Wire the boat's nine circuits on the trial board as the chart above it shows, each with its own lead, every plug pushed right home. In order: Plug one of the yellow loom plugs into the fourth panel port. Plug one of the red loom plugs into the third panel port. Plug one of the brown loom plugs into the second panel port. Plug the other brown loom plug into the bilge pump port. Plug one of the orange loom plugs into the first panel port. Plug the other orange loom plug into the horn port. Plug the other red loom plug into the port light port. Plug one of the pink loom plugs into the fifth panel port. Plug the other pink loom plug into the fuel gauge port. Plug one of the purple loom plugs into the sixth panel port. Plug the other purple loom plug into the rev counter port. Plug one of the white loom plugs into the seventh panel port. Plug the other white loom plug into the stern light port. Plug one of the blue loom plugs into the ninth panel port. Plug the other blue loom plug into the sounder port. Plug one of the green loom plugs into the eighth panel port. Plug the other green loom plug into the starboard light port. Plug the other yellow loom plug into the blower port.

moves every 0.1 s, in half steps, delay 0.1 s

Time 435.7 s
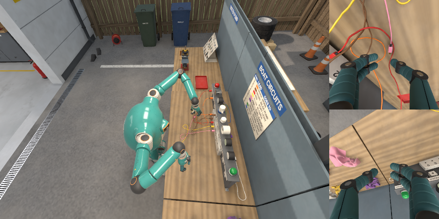C551 R519759334520597490543500590027t500478645i512521646m488521646e450726299 L561825488516598514420505559027t500523645i512478646m488478646e524735541

L496548505500492500500
L499526502
hold
hold
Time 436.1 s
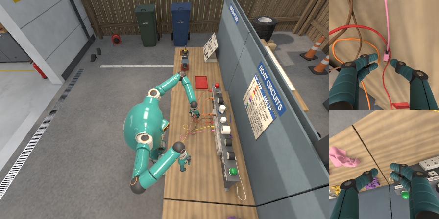C551 R519759334520597490543500590027t500478645i512521646m488521646e450725299 L560834489515598515416505554027t500523645i512478646m488478646e526739540

hold
L501518507494506504500
L502536514490512509500
L500542515490512507500
L500536509494508504500
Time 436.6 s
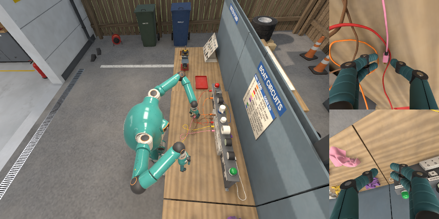C551 R519759334520597490543500590027t500478645i512521646m488521646e450726299 L561839491512599510419504559027t500523645i512478646m488478646e524742543

L501528503
L500520500
L500512500
Li500499501
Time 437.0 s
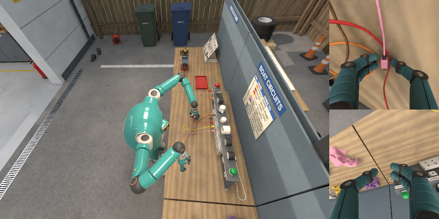C551 R519759334520597490543500590027t500478645i512521646m488521646e450725299 L561844491511599507421504561027t500523645i512479646m488478646e525744543

hold
hold
L497508501t500496500i500503501m500505500
hold
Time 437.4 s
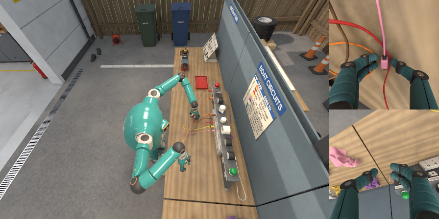C551 R519759334520597490543500590027t500478645i512521646m488521646e450726299 L561844491511599507421504561027t500523645i512479646m488478646e525744543

L499506502
Lt500496501i500504501m500505500
Lt500496501m500505500
Lt500495500i500504500m500506499
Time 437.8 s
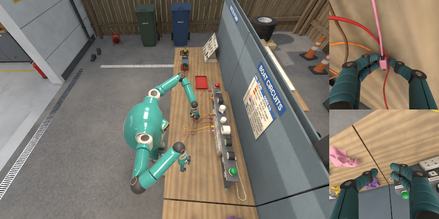C551 R519759334520597490543500590027t500478645i512521646m488521646e450726299 L561843491512599507421505561020t500519646i512481646m488482647e525744543

Lt500494500i500505500m500507500
Lt500494500i500506500
Lt500494499i500501500m500504499
L494504504t500493499m500502498
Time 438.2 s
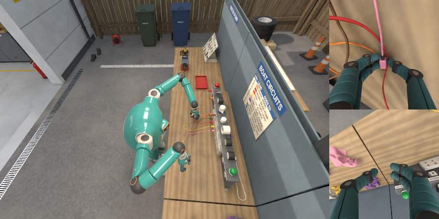C551 R519759334520597490543500590027t500478645i512521646m488521646e450725299 L561843491512599507421505561015t500515647i512482647m488484648e525744543

L494492504t500492499i500500499e500488500
L497474503t500497499i500502500m500504499e495478502
L500448500t500491496i500508498m500511497e488470508
L501428498t500482490i500516494m500518493e482462512
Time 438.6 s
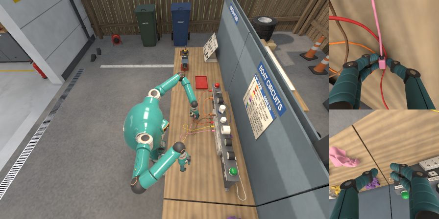C551 R519759334520597490543500590027t500478645i512521646m488521646e450725299 L561839491511599507421504561012t500512647i512481647m488484647e523740544

L498430499t500472483i500523490m500524489e482464512
L501434498t500471482i500524489m500525488
L500462500
L500488500
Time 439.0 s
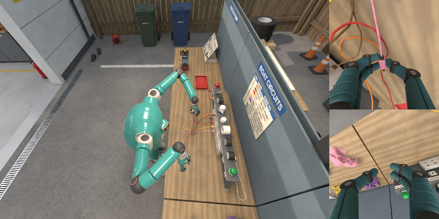C551 R519759334520597490543500590027t500478645i512521646m488521646e450725299 L561825491511599507421505561008t500510645i512483647m488485647e520734546

Lt500473483
L500500500
L504496502500504500500
L518480504498522499500
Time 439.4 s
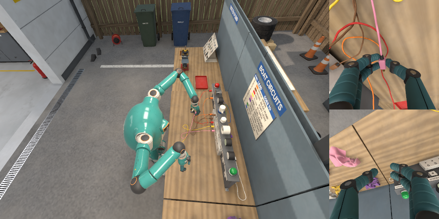C551 R519759334520597490543500590027t500478645i512521646m488521646e450725299 L561824491511599507421504562008t500510645i512483647m488485647e520733546

L534462508499542497500
L552452512499560493500
L563448515499572493500
L569448517499580493500
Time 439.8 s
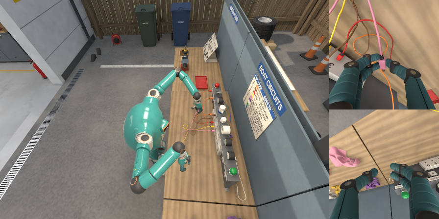C551 R519759334520597490543500590027t500478645i512521646m488521646e450725299 L571814494516599501453507588008t500510645i512483647m488485647e516731548

L571450516500582491500e494492504
L572456515500576491500e504498495
L572462510499568493500e515504487
L564476504500546496500
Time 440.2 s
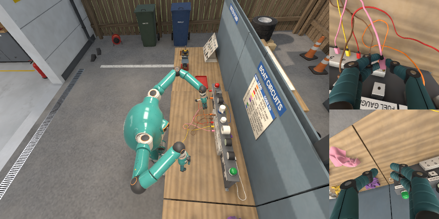C551 R519759334520597490543500590027t500478645i512521646m488521646e450726299 L587804496519598490507509599008t500510645i512483647m488485647e517731548

L552494501500526496500
L531502499499512497500t500475486i500522491m500524490
Lt500481490i500518493m500519492
hold
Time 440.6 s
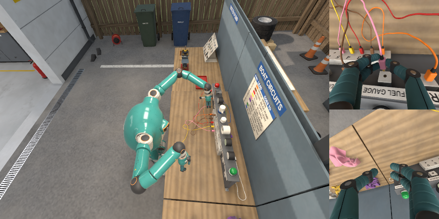C551 R519759334520597490543500590027t500478645i512521646m488521646e450726299 L594804496518597487519510598008t500510645i512483647m488485647e521733545

hold
hold
hold
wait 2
L505502502500502496500
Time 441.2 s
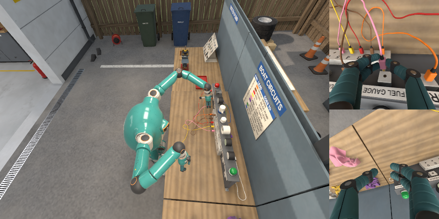C551 R519759334520597490543500590027t500478645i512521646m488521646e450726299 L594804496519597487519509598009t500510645i512483647m488485647e520733545

L512504503500504489500
L512504503499506487500
L513502501499506488500
L513502499499504493500
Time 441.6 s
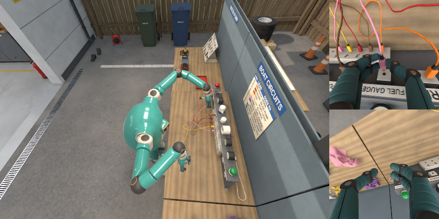C551 R519759334520597490543500590027t500478645i512521646m488521646e450726299 L596804497526595486523508597009t500510645i512483647m488485647e519734546

L515502500
L516500498
L519500497
L526500496
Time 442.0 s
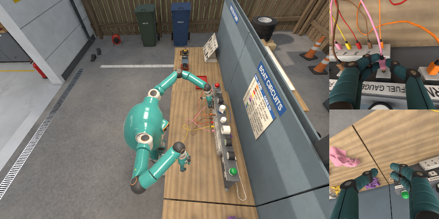C551 R519759334520597490543500590027t500478645i512521646m488521646e450726299 L600805497527595485524508597009t500510645i512483647m488485647e521735545

L535500496t500479489m500520492
L537502497t500477487i500521491m500522490
L539500496t500474484i500523490m500524489
Lt500473483i500524489m500525488
